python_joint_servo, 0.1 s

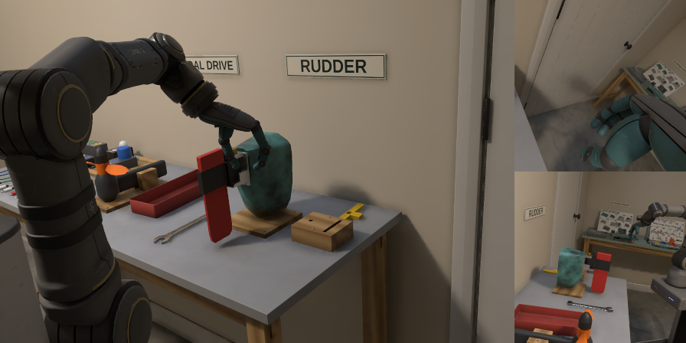R joints -3 -14 -1 107 -39 83 100, 380 -100 277, 15 -3 -99, -3 -100 3, 25, tips 13 20 104, 21 58 105, 6 58 105. Torso joints 457. Base. Camera -379 -346 522, 91 27 -31, 26 -96 -9
arm.servo_j([-0.056, -0.238, -0.014, 1.862, -0.688, 1.454, 1.747])
arm.gripper.move(0.025)
arm.move_thumb(0.013, 0.020, 0.104)
arm.move_index(0.021, 0.058, 0.105)
arm.move_middle(0.006, 0.058, 0.105)
torso.move(0.457)
base.move(0.000, 0.000, 0.000)

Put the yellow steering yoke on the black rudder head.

arm.gripper.move(0.026)
base.move(0.004, -0.054, 0.121)
